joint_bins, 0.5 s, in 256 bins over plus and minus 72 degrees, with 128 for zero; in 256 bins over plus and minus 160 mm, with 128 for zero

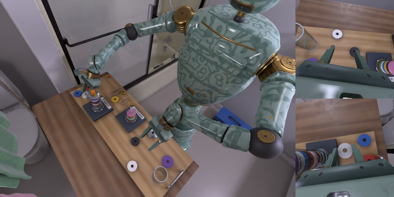R joints 53 52 -58 76 73 -58 -146, 605 -403 908, 53 4 -85, 7 -100 0, 43. L joints 86 21 -113 103 50 -77 -62, 530 51 940, 67 -10 -74, -16 -99 -2, 62. Torso joints 390. Base. Camera 734 177 1597, -46 -38 -80, -74 67 11

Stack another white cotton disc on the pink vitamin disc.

130 150 130 172 145 113 131 87 128 128 128 128 128 128 128 144 128 128 128 128
